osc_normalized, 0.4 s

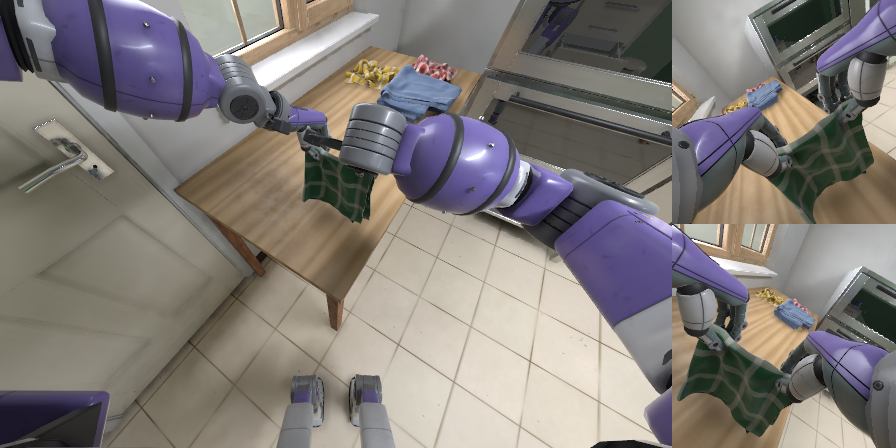R 494 -57 998, 15 8 -98, 90 -42 10, 0, tips 17 45 122, 20 60 126, 4 58 125, -13 53 122. L 553 41 996, -1 -16 -99, -77 63 -10, 0, tips 17 -44 122, 20 -59 125, 4 -58 125, -13 -53 122. Base. Head 0 57. Camera 133 -1 1353, 54 0 -84, 0 -100 0

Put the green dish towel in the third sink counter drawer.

[-0.016, -0.010, 0.050, -0.006, -0.024, 0.272, 1.00, 0.000, 0.000, 0.000, 0.000, 0.000, 0.000, 0.000, 0.000, 0.000, 0.000, 0.000, 0.000, -0.136, 0.037, 0.048, -0.010, -0.014, 0.277, 1.00, 0.000, 0.000, 0.000, 0.000, 0.000, 0.000, 0.000, 0.000, 0.000, 0.000, 0.000, 0.000, 0.000, 0.000, 0.000, 0.000, 0.000]
